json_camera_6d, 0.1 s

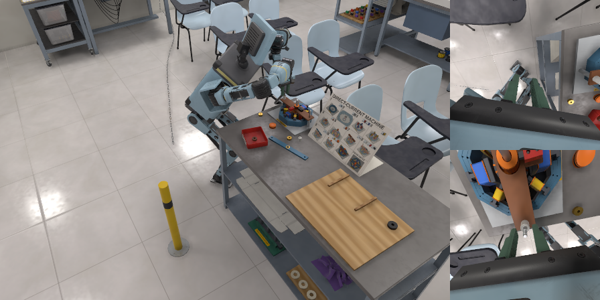R 396 -379 2264, 4 74 67, -85 37 -36, 31. L 350 -571 2404, 5 74 67, 13 66 -74, 25. Base. Camera 1395, -4 -74 -67
{"right": {"position": [0.396, -0.379, 2.264], "rotation": [0.517, 0.557, -0.650, -0.855, 0.373, -0.360], "gripper": 0.031}, "left": {"position": [0.350, -0.571, 2.404], "rotation": [0.991, -0.119, 0.062, 0.125, 0.660, -0.741], "gripper": 0.025}, "base": [0.000, 0.000, 0.000]}

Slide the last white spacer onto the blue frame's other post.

{"right": {"position": [0.396, -0.394, 2.241], "rotation": [0.516, 0.557, -0.650, -0.855, 0.372, -0.361], "gripper": 0.031}, "left": {"position": [0.350, -0.571, 2.404], "rotation": [0.991, -0.119, 0.062, 0.125, 0.660, -0.741], "gripper": 0.025}, "base": [0.000, 0.000, 0.000]}
